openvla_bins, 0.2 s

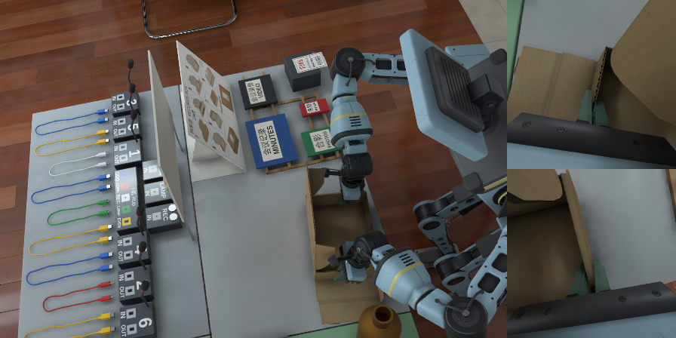R 288 95 1824, -8 52 85, -5 -86 51, 11. L 254 320 1693, -32 55 78, -7 -83 55, 2. Base. Camera 2407, -10 -55 -83

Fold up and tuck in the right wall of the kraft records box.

128 128 128 129 128 128 13 128 128 128 128 128 128 0 128 128 128
